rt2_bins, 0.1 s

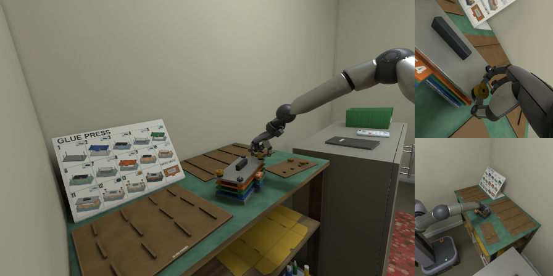R 600 -173 88, 0 0 -100, 96 27 0, 13, tips 12 21 91, 19 56 92, 5 37 54, -8 35 48. Base. Camera 155 427 366, 77 -59 -24, -62 -78 -10

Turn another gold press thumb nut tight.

0 128 128 128 128 128 114 255 128 128 128 128 128 128 128 128 128 128 128 128 128 128 128
